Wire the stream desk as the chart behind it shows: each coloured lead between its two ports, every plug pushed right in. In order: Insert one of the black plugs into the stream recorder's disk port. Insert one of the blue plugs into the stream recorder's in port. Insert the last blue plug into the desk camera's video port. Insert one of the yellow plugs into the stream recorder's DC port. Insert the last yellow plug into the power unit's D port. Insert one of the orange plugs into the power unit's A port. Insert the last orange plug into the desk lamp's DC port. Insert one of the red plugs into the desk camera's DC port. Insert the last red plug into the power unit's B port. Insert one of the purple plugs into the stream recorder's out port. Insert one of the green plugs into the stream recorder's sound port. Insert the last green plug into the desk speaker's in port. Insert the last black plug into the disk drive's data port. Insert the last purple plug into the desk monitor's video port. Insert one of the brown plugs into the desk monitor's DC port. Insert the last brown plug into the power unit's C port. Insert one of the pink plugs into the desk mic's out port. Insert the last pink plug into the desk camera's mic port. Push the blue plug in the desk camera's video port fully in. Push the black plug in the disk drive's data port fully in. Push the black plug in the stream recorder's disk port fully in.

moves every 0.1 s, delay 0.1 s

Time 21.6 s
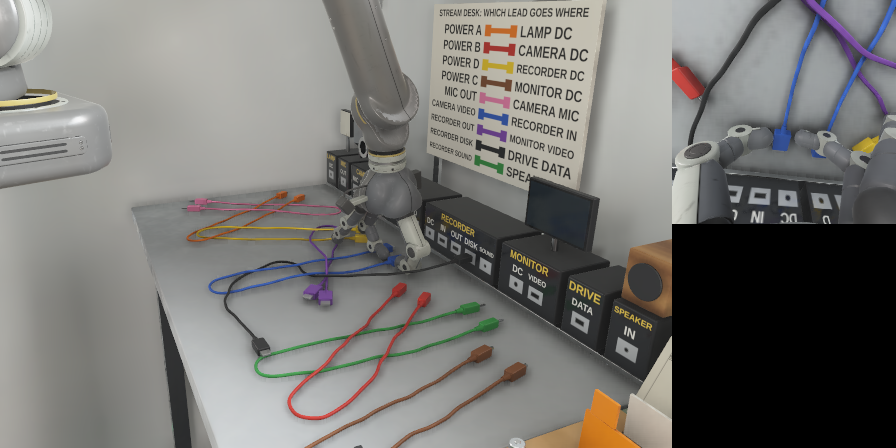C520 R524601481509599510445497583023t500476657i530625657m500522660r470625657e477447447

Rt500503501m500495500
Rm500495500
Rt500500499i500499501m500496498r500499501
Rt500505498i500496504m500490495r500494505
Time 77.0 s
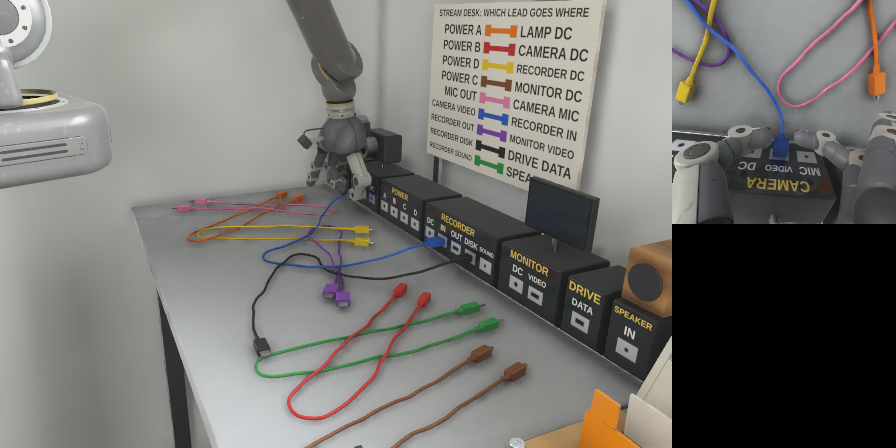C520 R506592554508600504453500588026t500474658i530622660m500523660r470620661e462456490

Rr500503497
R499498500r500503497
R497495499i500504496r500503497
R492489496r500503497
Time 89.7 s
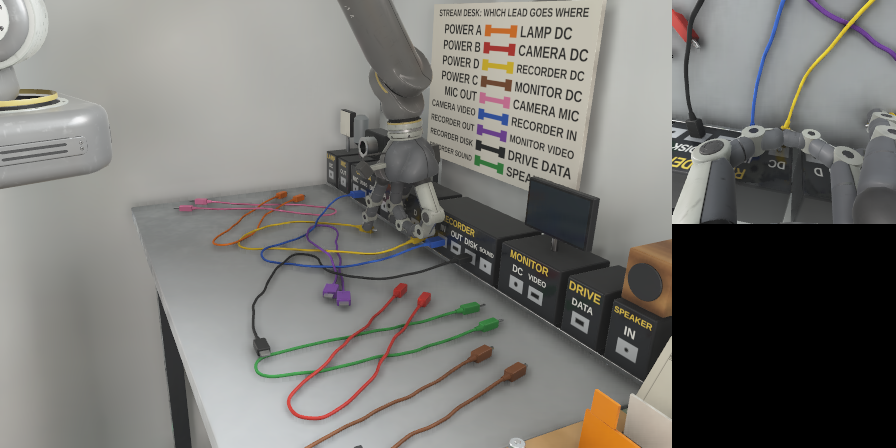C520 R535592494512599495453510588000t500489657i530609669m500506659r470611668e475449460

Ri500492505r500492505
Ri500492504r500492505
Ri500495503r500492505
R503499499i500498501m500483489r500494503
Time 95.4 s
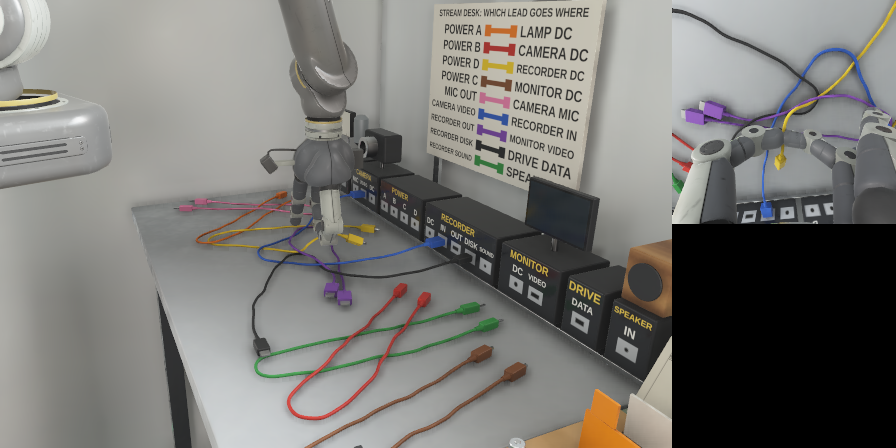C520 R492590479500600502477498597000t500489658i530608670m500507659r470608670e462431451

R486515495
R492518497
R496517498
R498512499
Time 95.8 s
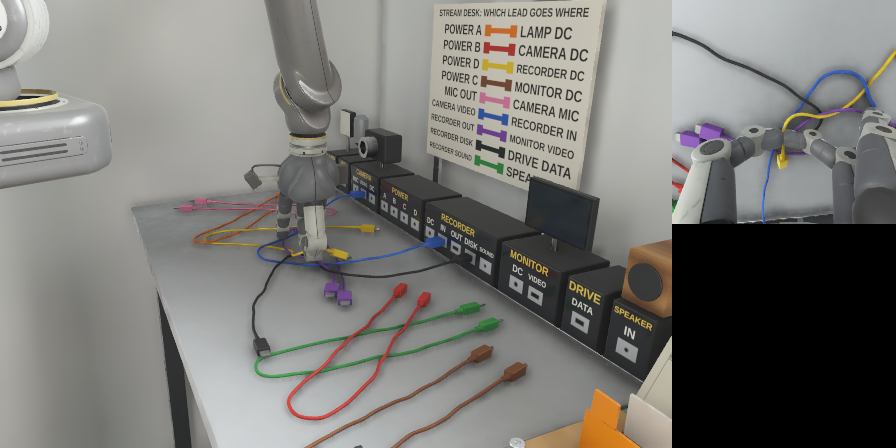C520 R488597478499600501477498597000t500489658i530608670m500507659r470608670e465434455

R499506500t500505497i500501499m500493496r500501499
Rt500498499i500506496m500502499r500505496
Rt500489502i500509493m500512501r500510493
Rt500487501i500509493m500515501r500512491
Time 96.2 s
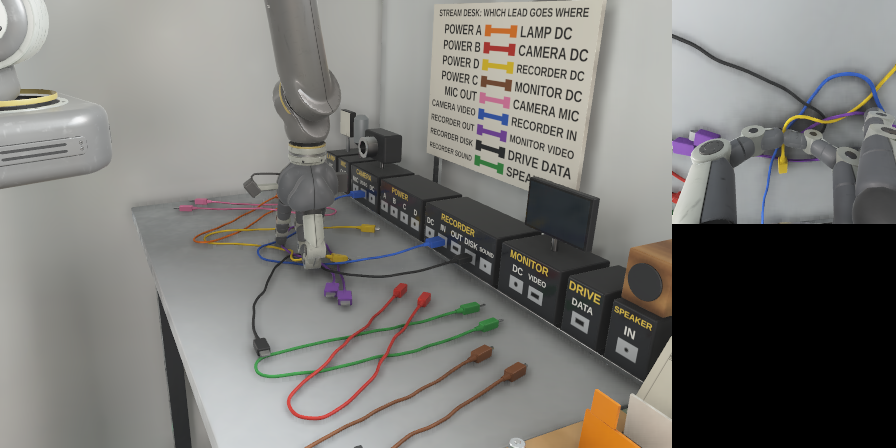C520 R488598478499600502477498597002t500486658i530612667m500511659r470609670e466436455

Rt500487500i500511491m500514501
Rt500493499i500512489m500508501r500506495
Rt500497499i500507493m500503500r500505496
R500500500i500503497r500505496
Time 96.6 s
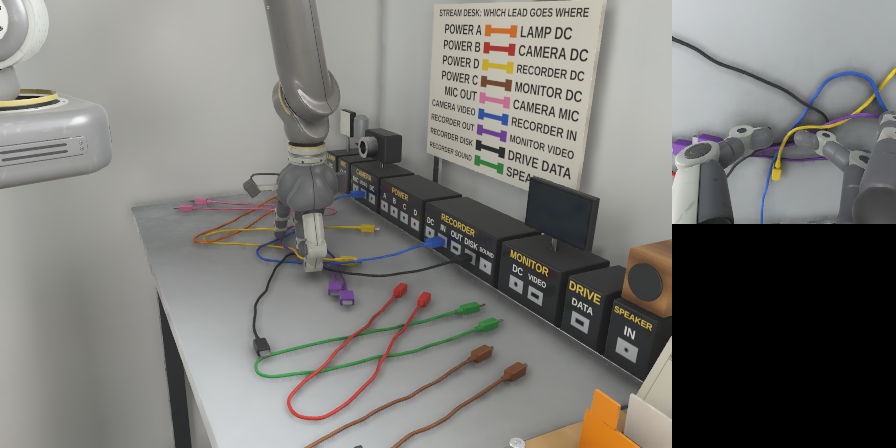C520 R488599478499600502477498597025t500475657i530624657m500523660r470616665e466436456

R500498500m500499500
R500495500r500505496
R500490500r500505495
R500484500
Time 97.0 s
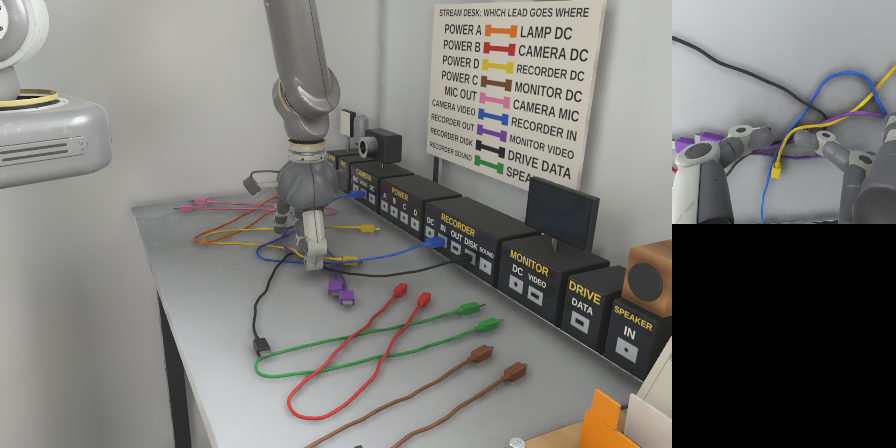C520 R488596478499600501477498597025t500475657i530625656m500522660r470621660e464434455

R500479500r500504496
R500476500
R500478500
R500483499
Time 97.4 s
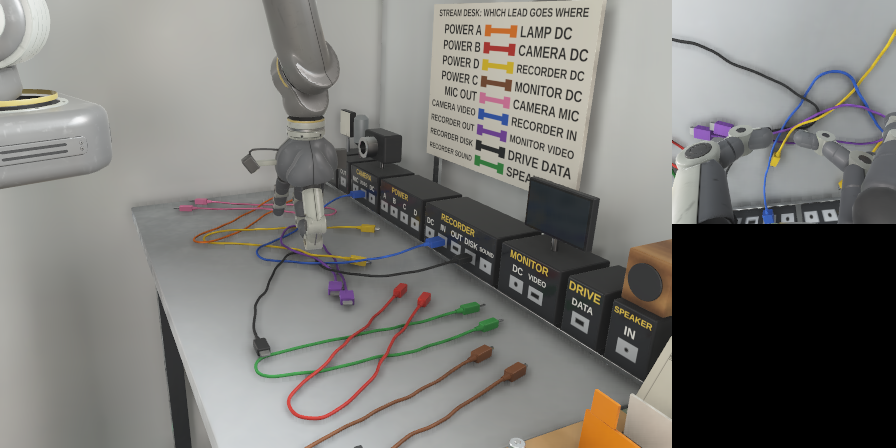C520 R488587478500600502477498597024t500475657i530625656m500522660r470621661e460428451

R500490500
R500496500r500505496
hold
hold
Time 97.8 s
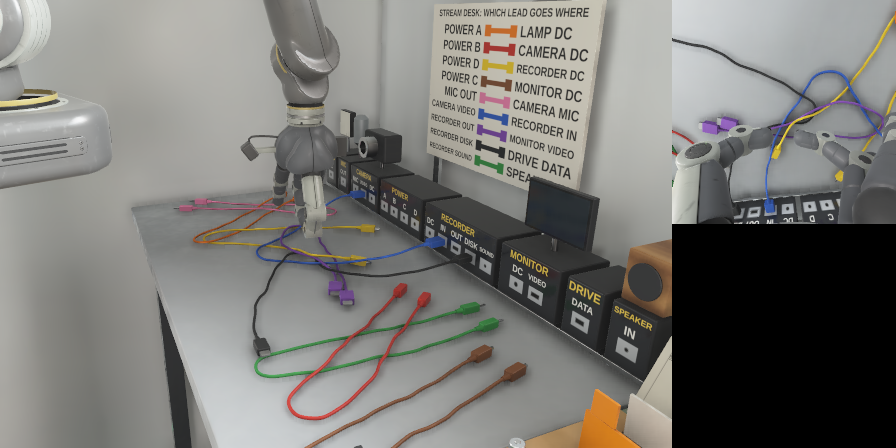C520 R488584478499600501477498597024t500475657i530625656m500522660r470624658e456425448

R504501501r500501499
R510502502501501499500
R519503503501502497500
R528504505501503495500
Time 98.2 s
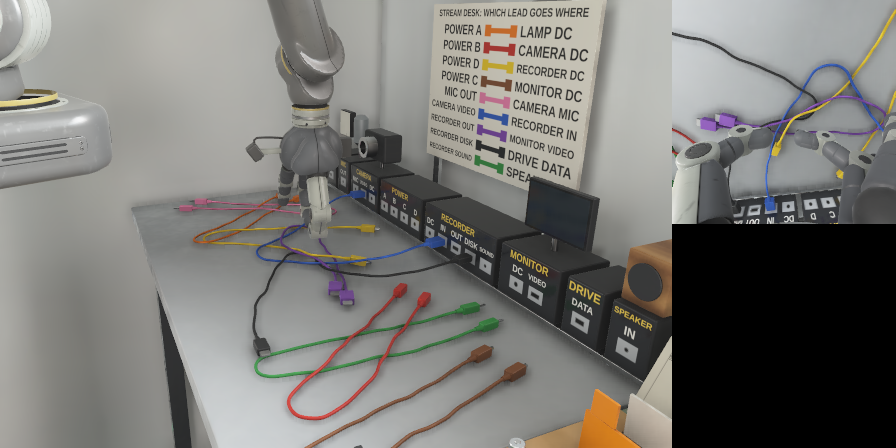C520 R493584478501600502478498598024t500475657i530625656m500522660r470625657e458427449

R536506507502504494500
R539507507503504493500
R528508504502503495500
R516508503501502497500
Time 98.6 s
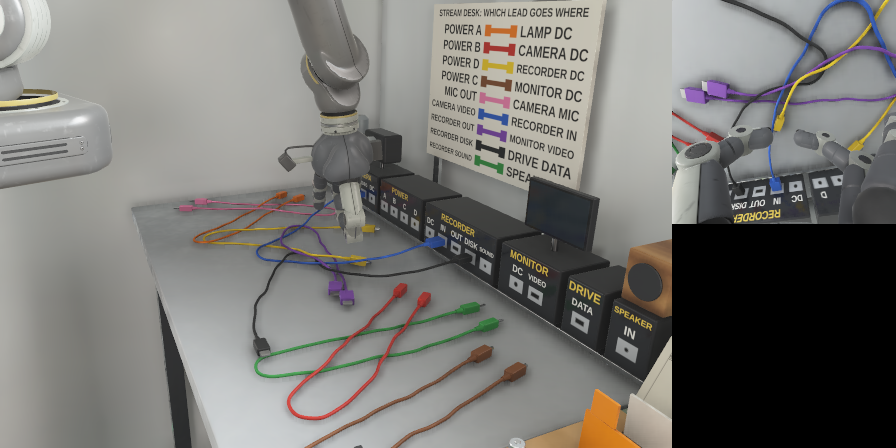C520 R508588481509599505484497599024t500475657i530625656m500522660r470625657e463432451

hold
R501501500
R500500499500500499500
hold
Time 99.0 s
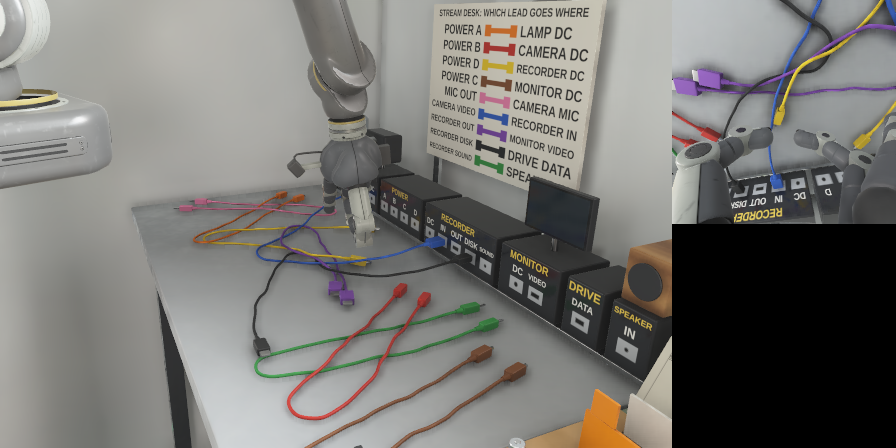C520 R509589482511599505484497599024t500475657i530625656m500522660r470625657e464433452

hold
R498505499500501500500
R496511499500502500500
R495516499500502500500
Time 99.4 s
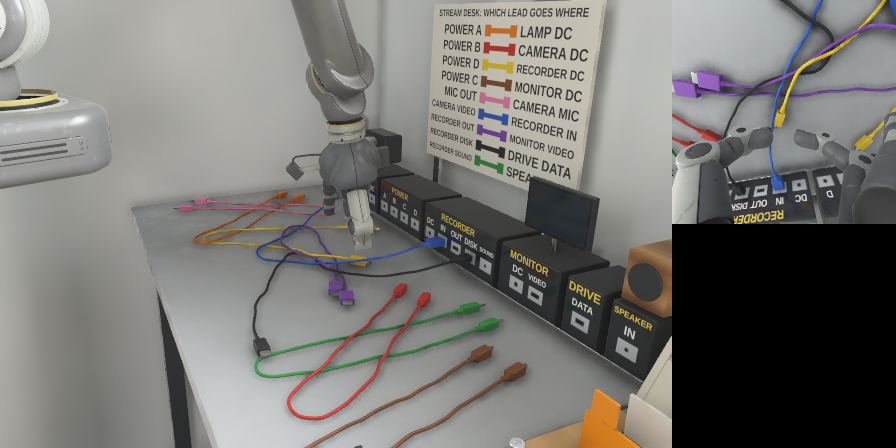C520 R509590481511599505485497599024t500475657i530625656m500522660r470625657e464433453

R495519498500503499500
R497519498
R499516499
R500511500
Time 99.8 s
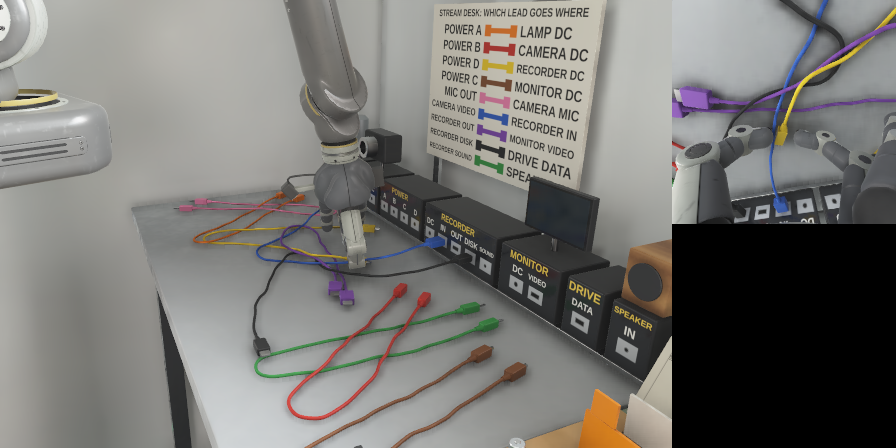C520 R507599481512599505488497599024t500475657i530625656m500522660r470625657e468439458

R500506500
hold
R499502501500500500500t500500501
Rt500504501m500496500
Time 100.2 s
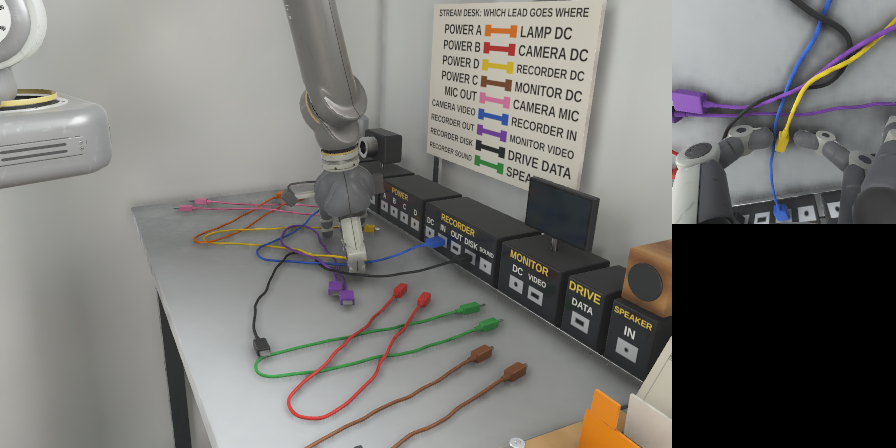C520 R507601481512599504489497599024t500475657i530625656m500522660r470625657e468440459

hold
Rt500504501m500496500
Rt500503501m500496501
Rt500503501m500496501
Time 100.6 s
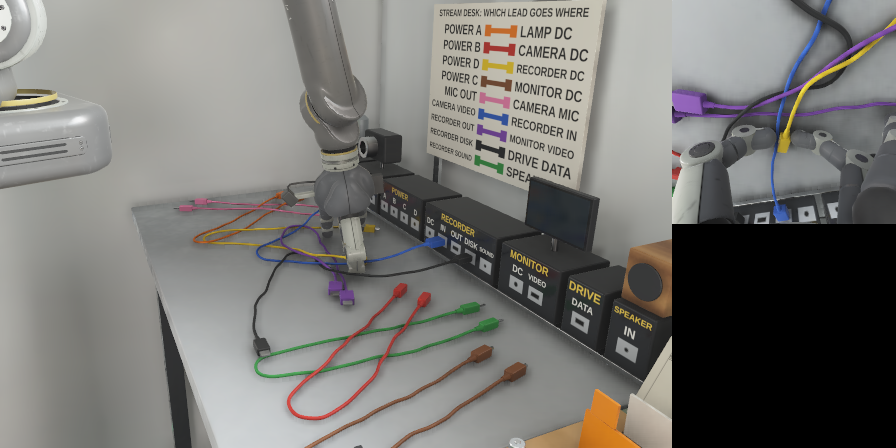C520 R507601481512599504489497599016t500479657i530625656m500518660r470625657e468440460

Rm500496501
Rt500503500m500501500
R500502500t500504500m500501500
hold
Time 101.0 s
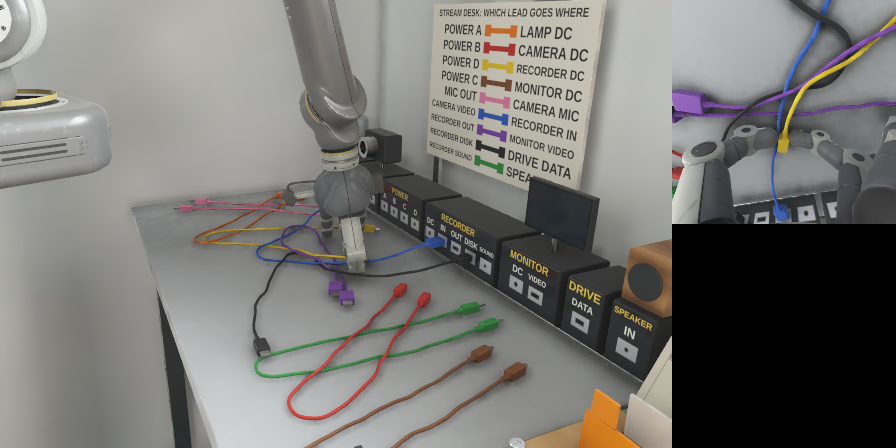C520 R507601481512599504489497599013t500481657i530625656m500517660r470625657e468440459

Rt500504500
hold
Rt500504500
hold
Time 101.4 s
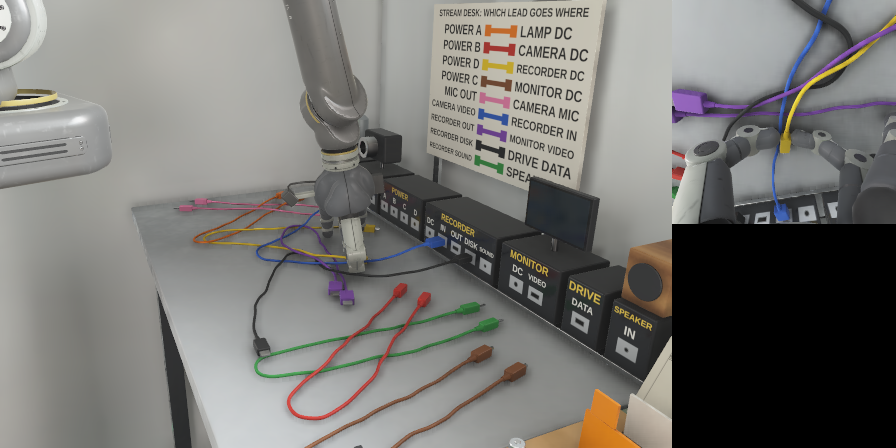C520 R507601481512599504489497599012t500483657i530625656m500518660r470625657e468440459

Rt500502499i500498502m500494498r500498502
Rt500505497i500495505m500487494r500494505
Rt500509494i500493506m500482490r500493506
Ri500493506r500492506
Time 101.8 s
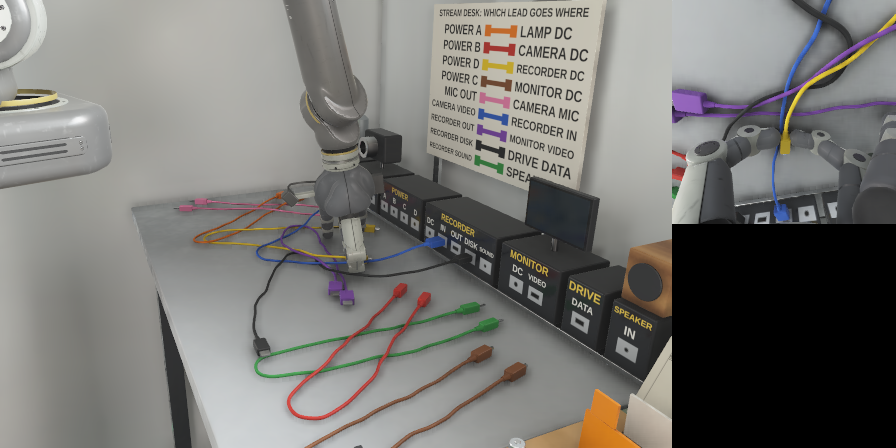C520 R507601481512599504489497599009t500484657i530623659m500516659r470622660e468440459

Ri500492506m500485492r500492506
Ri500492506r500492506
Rr500492505
Ri500492506r500492505
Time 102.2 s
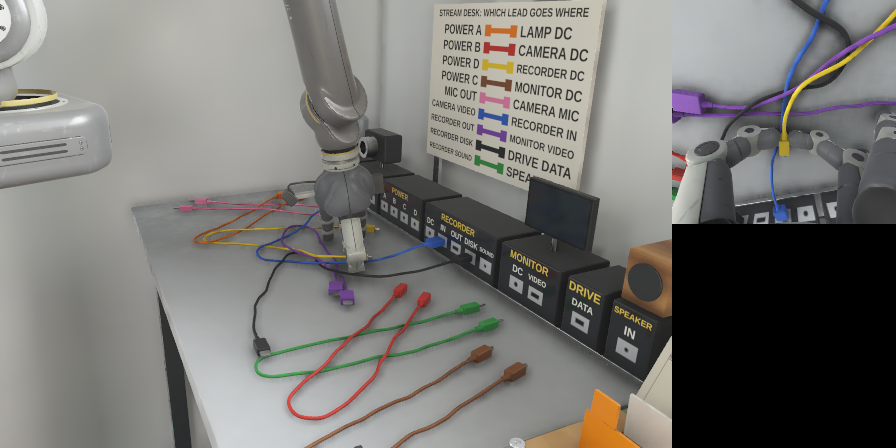C520 R507601481512599505489496599007t500484657i530618662m500515658r470611668e468440459

Rr500492505
R500500500500500500500i500492506r500492505
Rr500492505
Ri500492506r500493504
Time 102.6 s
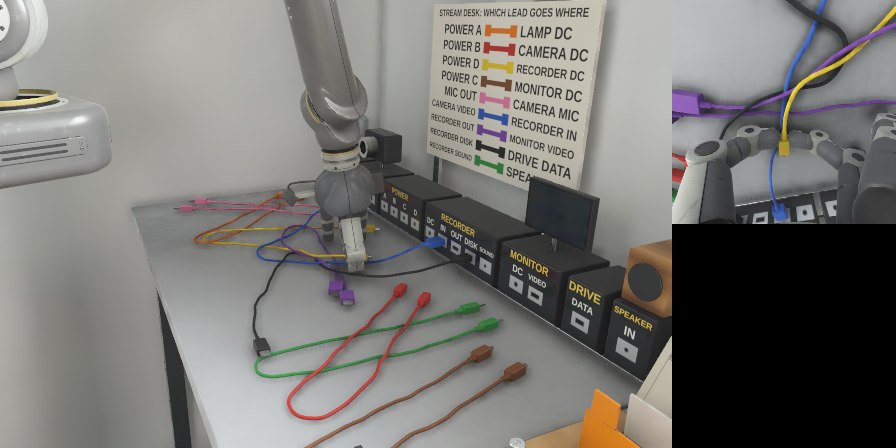C520 R507600481512599506489495599007t500484657i530615665m500514658r470605672e469440457

hold
Rt500509495i500494504
Rt500507496m500488494r500498501
Rt500501498i500502499m500496498r500509494
Rt500495501i500504497m500504502r500511493
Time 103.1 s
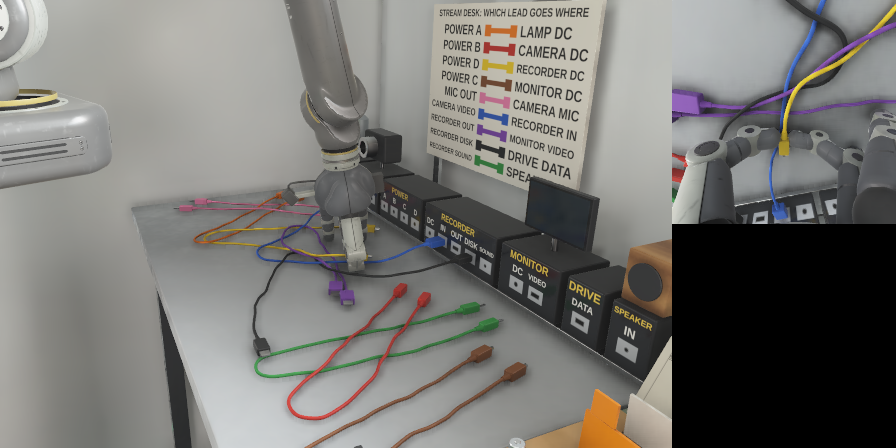C520 R507600481512599507488495599007t500484657i530614666m500515658r470604672e469440457

Rt500493501i500505496m500507502r500520485
Rt500493501i500504496m500507502
Rt500493501i500505496
Ri500507494m500502500
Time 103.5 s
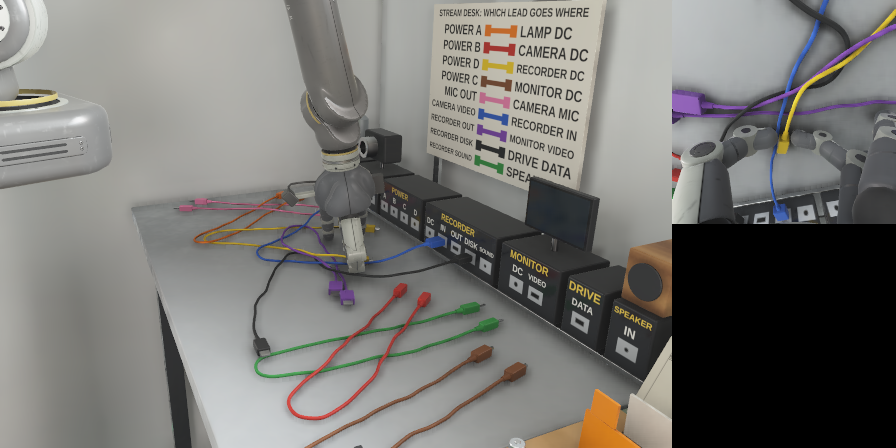C520 R507600481512599506489495599017t500479657i530619662m500520660r470620660e469440458

Ri500505496
R500500499t500497502m500499500
R500499499499500500500
R501499500499495500500
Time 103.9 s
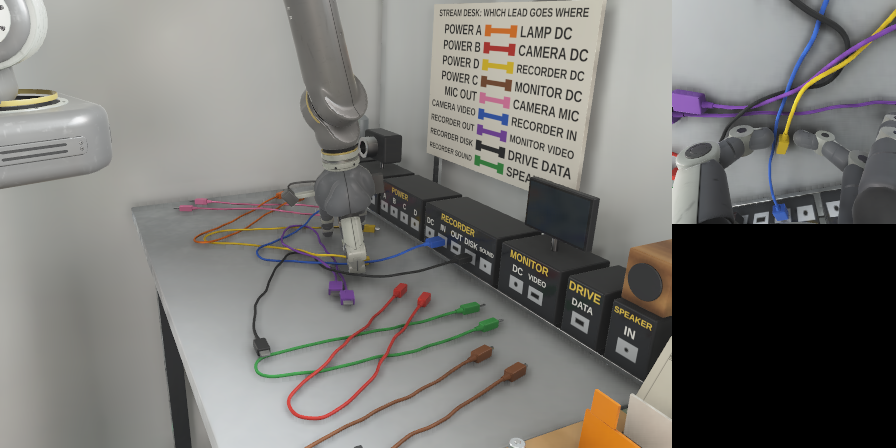C520 R507600481512599505489496599023t500475657i530625657m500522660r470624657e468440458

R504499504500486500500t500499501
R504501504500486500500t500500501
R503503502t500502500
R501503501t500502500
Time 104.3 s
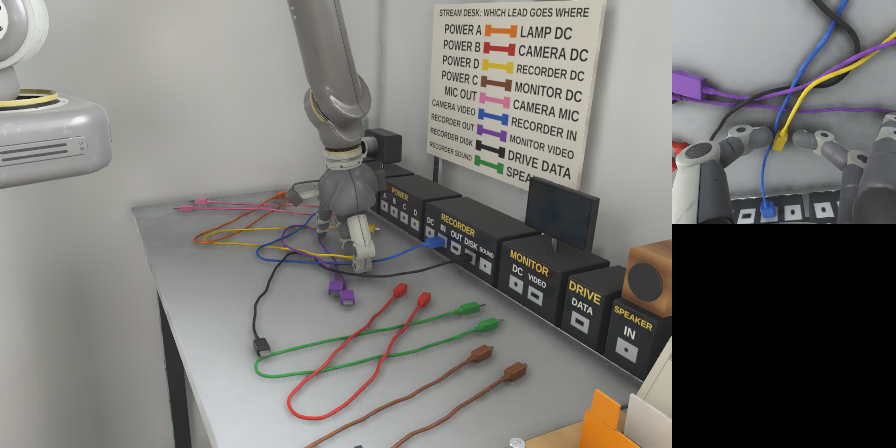C520 R508600482511599506474497596023t500474658i530625657m500521660r470624657e470440456

Rt500501500
Rt500504500m500495500
Rt500504500
Rm500495500
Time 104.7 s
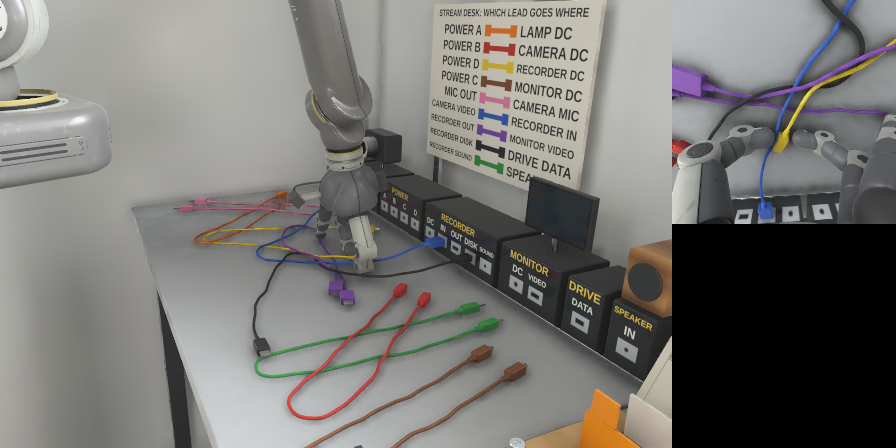C520 R509601482511599506473497596019t500477657i530625657m500519660r470624657e470441456

Rt500503500m500495500
R500502501500500500500t500503500m500501500
Rt500503501m500501500
Rt500504501
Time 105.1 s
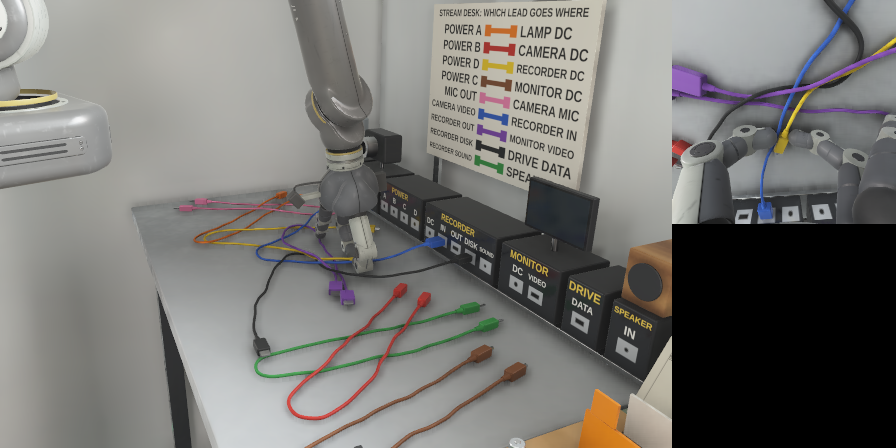C520 R509601482511599506473497596013t500480657i530625657m500516660r470624657e470441456

hold
Rt500504500
R499502501t500504500
hold
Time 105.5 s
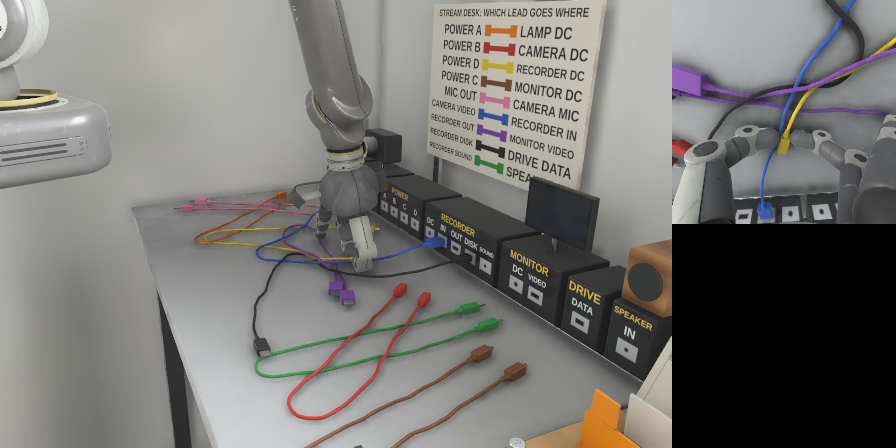C520 R509601482511599506473497596013t500482657i530625656m500518660r470624657e470441456

Rt500504500
Rt500501499i500499501m500496498r500499501
Rt500504497i500496504m500489495r500495504
Rt500508495i500492507m500483491r500493506
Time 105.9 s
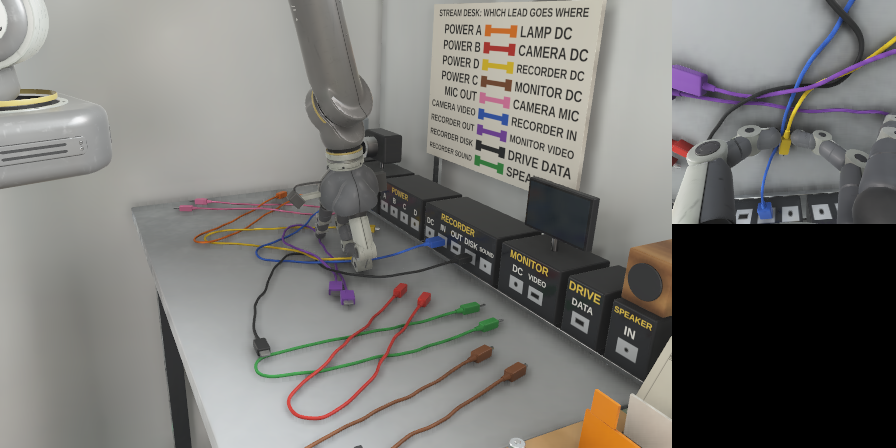C520 R509601482511599506473497596011t500484657i530625657m500518660r470624657e470441456

Rt500509495i500491508m500483492r500492506
Rr500492506
Ri500490508r500492506
Rt500510495i500489509r500492505
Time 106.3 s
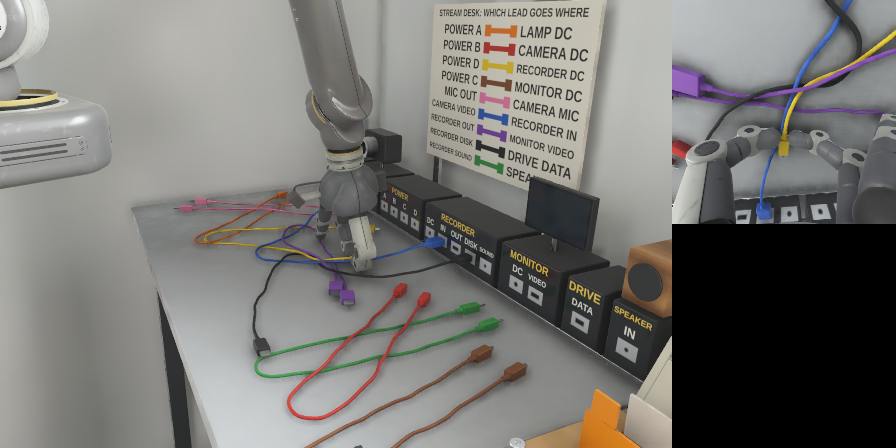C520 R508601482511599507472496596008t500484657i530622659m500515659r470615664e470441455

Ri500489509m500485492r500492505
Ri500488509r500492505
Rr500492505
Ri500490508r500492504
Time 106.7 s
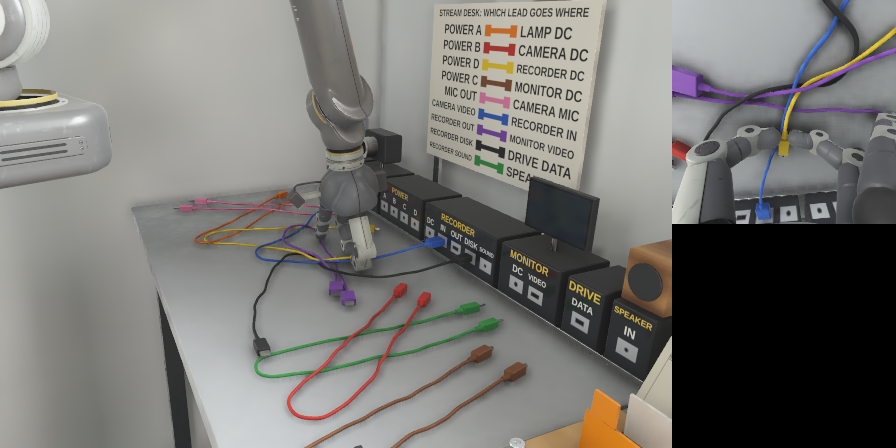C520 R508600483510599508473495596008t500484658i530620661m500515658r470606670e471441453

R500500500500500500500t500510494i500492506m500485493r500492504
Rt500510494r500492504
Ri500492506r500494503
Ri500492506r500495503
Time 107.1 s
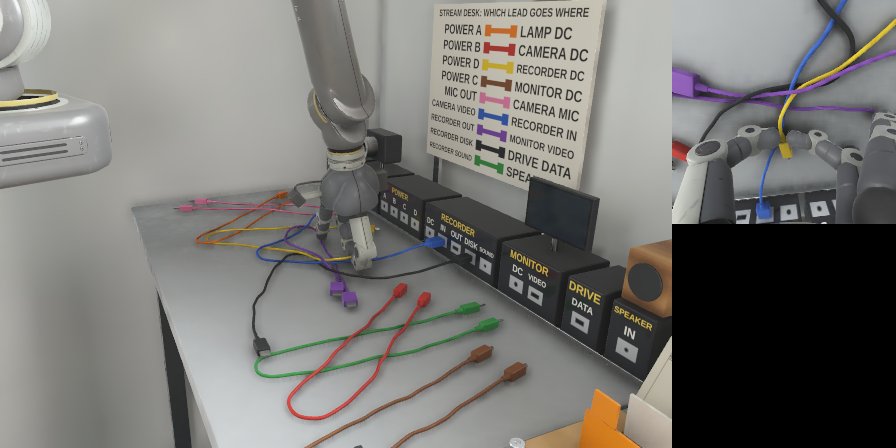C520 R508600483510599510473493596005t500484658i530616664m500513658r470600674e471441451

Rm500486493
hold
hold
Rr500497501
